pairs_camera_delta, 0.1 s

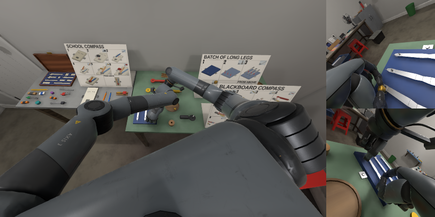R -22 -58 801, -13 54 83, -85 37 -37, 0, tips 35 77 94, 30 110 121, 6 40 65, -13 37 60. L -67 68 730, 0 48 88, 59 -71 39, 3, tips 17 -32 107, 25 -58 108, 6 -44 73, -13 -40 64. Base. Head -24 61. Camera 696, 0 -48 -88

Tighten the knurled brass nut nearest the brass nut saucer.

R: position x=+1 y=+1 z=+3 rotation rx=+0.3 ry=+0.5 rz=-0.3 grip=+1 thumb thumb_x=+0 thumb_y=+0 thumb_z=+0 index index_x=+1 index_y=-4 index_z=+2 middle middle_x=+0 middle_y=+0 middle_z=+0 ring ring_x=+0 ring_y=+0 ring_z=+0 | L: position x=+1 y=+0 z=+0 rotation rx=+0.0 ry=-1.7 rz=-3.1 grip=-3 thumb thumb_x=+1 thumb_y=-4 thumb_z=-1 index index_x=+0 index_y=+3 index_z=-1 middle middle_x=+0 middle_y=+0 middle_z=-3 ring ring_x=+0 ring_y=+0 ring_z=-3 | base forward=+0 left=+0 turn_left=+0.0
